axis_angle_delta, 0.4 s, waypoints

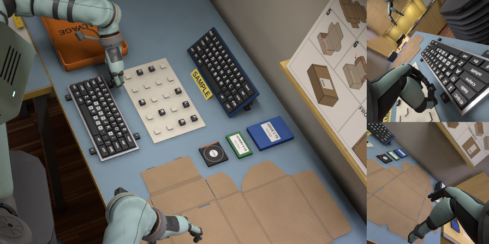R 445 -260 202, 0 0 -100, 100 0 0, 81, tips 13 -10 103, 18 89 104, 3 90 105. L 436 332 36, 1 0 -100, -18 98 0, 6, tips 14 -25 91, 15 -50 92, 5 -37 57. Base. Camera 238 -795 1393, 21 56 -80, 96 -26 7

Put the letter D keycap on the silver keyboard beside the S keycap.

right position: 0.0 0.0 0.0
left position: -5.6 -4.3 -1.0; rotation: -0.70 0.69 -0.17 0.5; gripper: 0.0; thumb: 0.0 -0.3 -0.1; index: 0.0 0.3 -0.1; middle: 0.0 0.0 0.0
base: 0.0 0.0 0.0
